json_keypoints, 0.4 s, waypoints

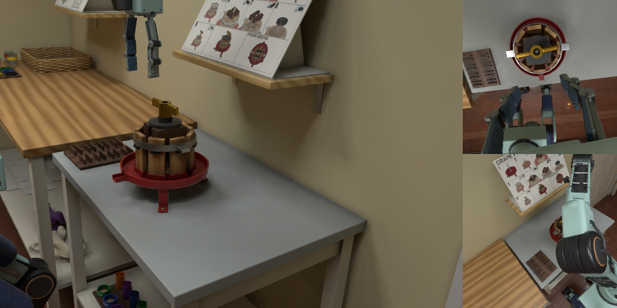R 422 -100 339, 0 0 -100, 19 -98 0, 80. Base. Camera 19 -1106 550, 51 77 -37, 84 -54 5
{"arm": {"points": [421.1, -99.4, 458.8, 412.2, -50.5, 338.7, 431.1, -148.6, 338.9]}, "base": [0.0, 0.0, 0.000]}

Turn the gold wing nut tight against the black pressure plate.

{"done": true}
